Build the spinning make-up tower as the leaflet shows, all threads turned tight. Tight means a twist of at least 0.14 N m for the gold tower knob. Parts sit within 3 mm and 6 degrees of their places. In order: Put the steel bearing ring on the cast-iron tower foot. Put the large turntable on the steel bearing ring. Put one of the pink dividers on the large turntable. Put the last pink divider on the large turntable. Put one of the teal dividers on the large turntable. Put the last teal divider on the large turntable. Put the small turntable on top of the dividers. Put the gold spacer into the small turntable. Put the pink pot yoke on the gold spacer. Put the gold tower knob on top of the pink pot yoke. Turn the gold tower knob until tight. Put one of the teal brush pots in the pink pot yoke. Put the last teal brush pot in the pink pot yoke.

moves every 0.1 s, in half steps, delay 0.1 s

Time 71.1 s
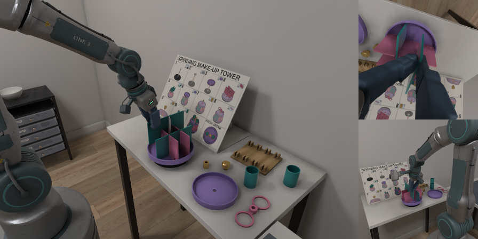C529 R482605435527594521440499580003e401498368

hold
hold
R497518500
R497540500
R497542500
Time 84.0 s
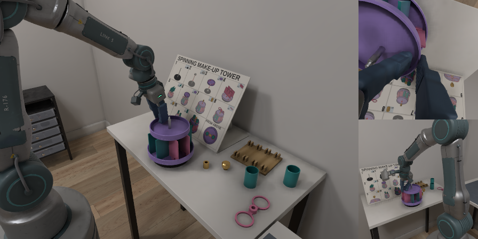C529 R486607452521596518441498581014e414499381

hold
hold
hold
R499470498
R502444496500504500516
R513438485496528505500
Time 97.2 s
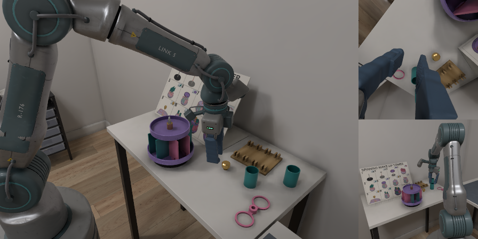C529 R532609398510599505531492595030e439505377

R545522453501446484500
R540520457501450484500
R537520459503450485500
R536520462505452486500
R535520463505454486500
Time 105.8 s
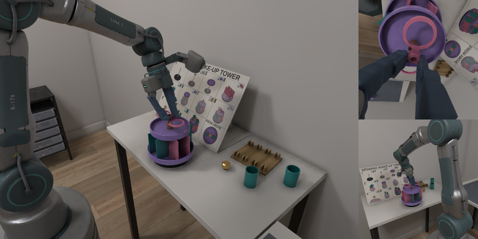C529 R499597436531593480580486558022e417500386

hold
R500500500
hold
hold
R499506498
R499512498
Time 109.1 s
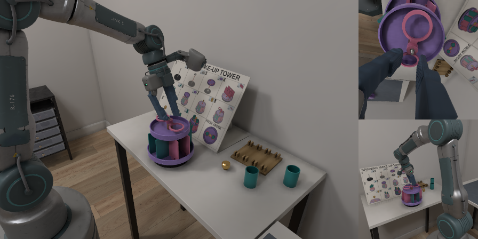C529 R500594436530594481580486559031e418500385

R560496479520490523500
R564518478521488524500
R569532475520488523500
R576536471516488521500
R580538469511490517500
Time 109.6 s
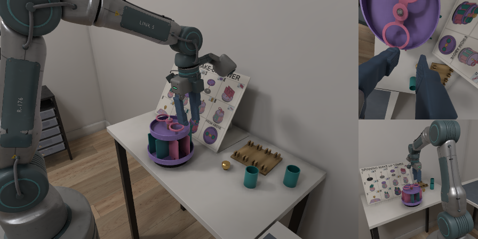C529 R518597430510600500576492565037e429503385

R581540468504490512500
R580544466499490506500
R575550470495492504500
R562564475493494500500
R545574480494496499500
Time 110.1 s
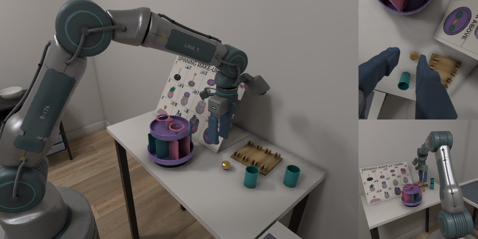C529 R541612421499600501570500571037e457516389

R523566490
R506548495499498498500
R499524498
hold
hold
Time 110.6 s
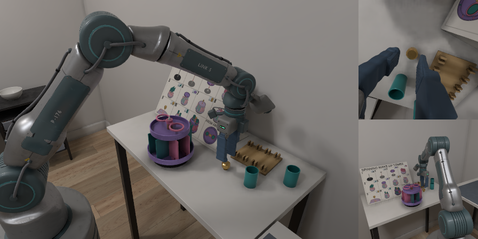C529 R545624419499600500569500572037e462521390

hold
hold
hold
R497496502
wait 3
R498518501
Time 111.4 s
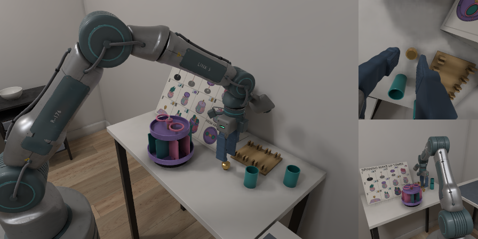C529 R545624419500600500569500572037e462521390

R498538501
R498542501
R496532501
R494524499
R496518498
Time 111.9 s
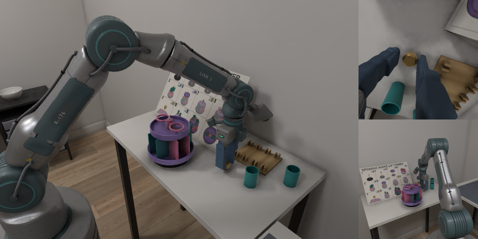C529 R544633420499600500569500572037e465523391

R498508497
hold
R497498500
R497498500500500500463
hold
hold
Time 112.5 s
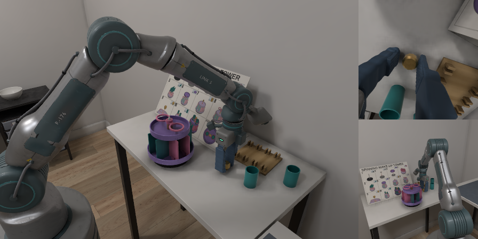C529 R544635419500600500569500573037e466524392

hold
hold
hold
R498492501
R498474501
R497452500
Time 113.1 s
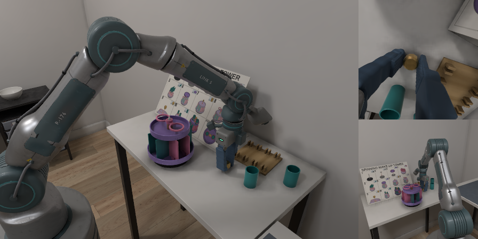C529 R544635419499600500569500572027e466524392

R497444500
R497452500
R497470500
hold
hold
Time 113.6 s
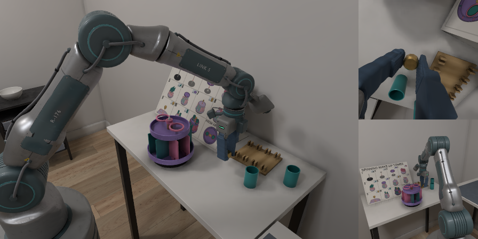C529 R544624419500600500569500572027e462520390

hold
hold
R496468501
R494436502499498498500
R487408500500490497500
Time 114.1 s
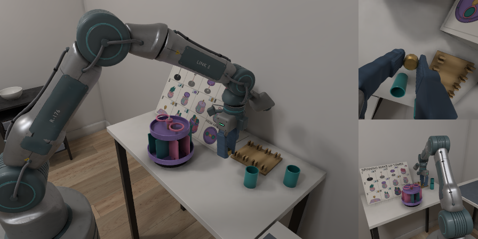C529 R544620419500600500569500573027e461520390

R476400501500482500500
R457412500501468502500
R441432502501456502500
R432450510500450500500
R431462518498448501500
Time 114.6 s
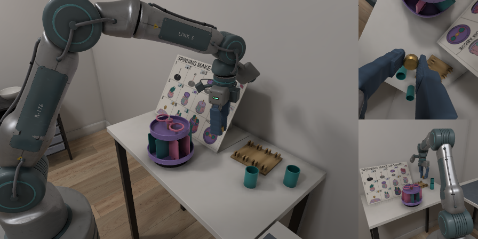C529 R534598420500600500546499589027e449511387

R430468527500446503500
R428468535501446502500
R428466541501448502500
R426466542501448502500
R426466542500448503500
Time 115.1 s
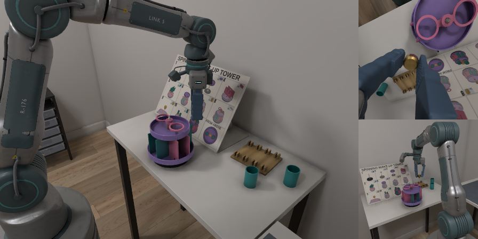C529 R515589429500600500496500600027e434504385

R425466540500448503500
R424468536501448502500
R428474531501450502500
R446494522501458502500
R469512512501470502500
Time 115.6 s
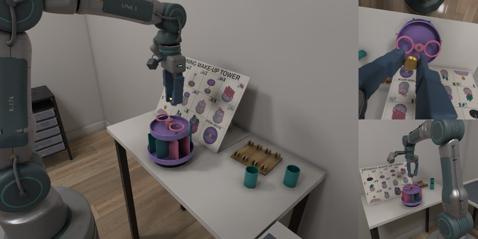C529 R495582439500600499449501586027e421501383

R487514503501486502500
hold
R499498498500500500500
hold
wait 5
R498518497
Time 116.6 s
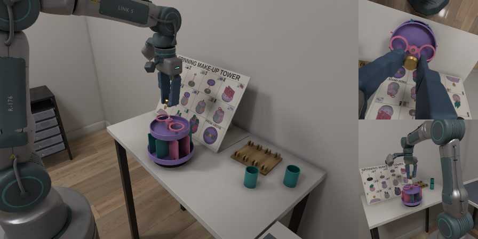C529 R493584440499600499441500581027e420500383

R496538495
R496540495
R498532497
R498524497
R499516498
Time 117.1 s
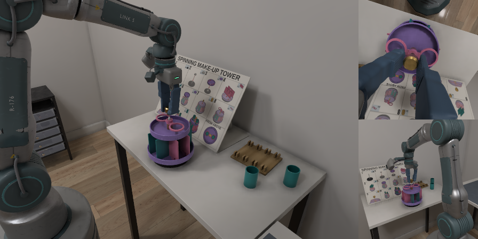C529 R492592439499600499441500581027e421501384

R499508498
hold
hold
R506500501500546500500
R510500503498592501500
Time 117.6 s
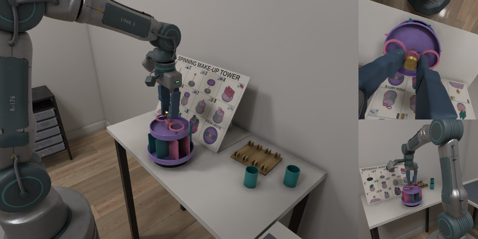C529 R492595439499600499441500581027e421501384

R514500502498608501500
R514500499500608500500
R515500496499608498500
R514500492499608498500
R513500490499608498500
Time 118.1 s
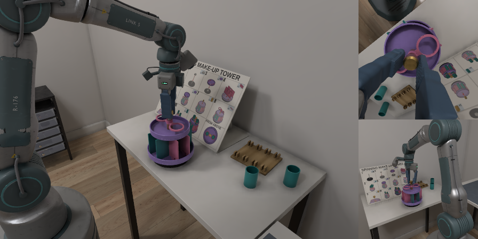C529 R495595440498600501532500595028e424502385

R511500489497610500500
R509500485497610500500
R506500485497608500500
R504500482498608501500
R501500482498608501500
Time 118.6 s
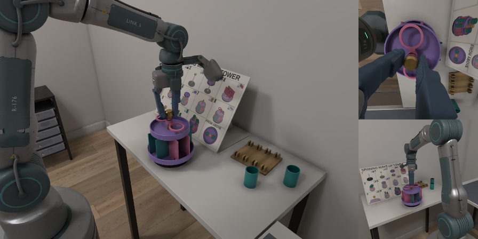C529 R498595438500600502598500522028e424501384

R498500481497608502500
R495500484497602502500
R496500488498564501500
R500500493498522501500
hold
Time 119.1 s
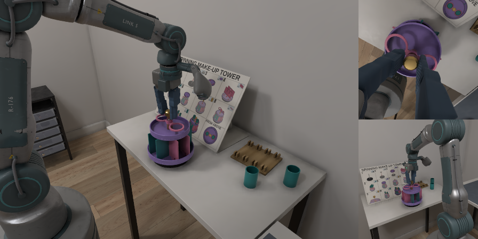C529 R497595435501600502578500437028e422501383

hold
R499500496500500500510
hold
hold
R500498497
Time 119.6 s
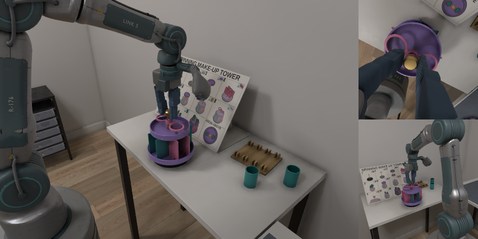C529 R497595434501600501578500437035e422501383

R503496500500476500500
R508496507500430500500
R509498511500400500500
R504498515502390499500
R498496517502388499500
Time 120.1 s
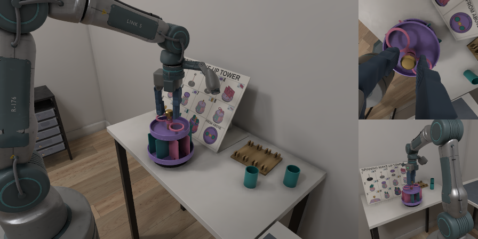C529 R499595435500600501597501477038e424501384

R492496516502390499500
R491498515502390499500
R490498513502390499500
R486498511502390499500
R483496508502390499500
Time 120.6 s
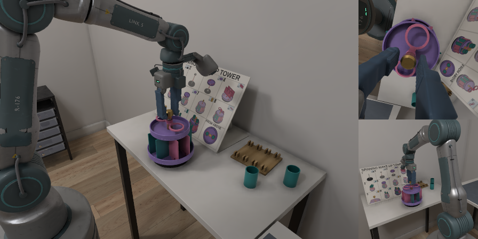C529 R498595440499600500568501574038e425502386

R482496503502390499500
R482498499503390500500
R481498495503390500500
R482498493500390500500
R483498491500390500500
